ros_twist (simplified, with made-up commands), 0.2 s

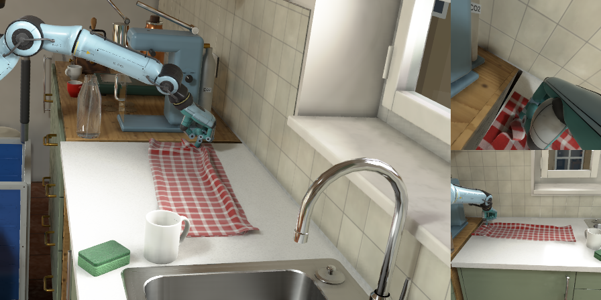R 368 813 18, -13 0 -99, 2 100 0, 0, tips 25 52 96, 21 56 148, 7 52 88, -12 48 79, -26 46 71. Camera 2249 284 711, -89 30 -34, 28 95 11

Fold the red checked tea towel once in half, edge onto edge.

twist: {linear: {x: -0.017, y: 0.040, z: -0.001}, angular: {x: 0.00, y: 0.11, z: 0.12}}
gripper: {position: 0.000}
thumb: {thumb_x: 0.000, thumb_y: 0.000, thumb_z: 0.000}
index: {index_x: 0.000, index_y: 0.000, index_z: 0.000}
middle: {middle_x: 0.000, middle_y: 0.000, middle_z: 0.000}
ring: {ring_x: 0.000, ring_y: 0.000, ring_z: 0.000}
little: {little_x: 0.000, little_y: 0.000, little_z: 0.000}
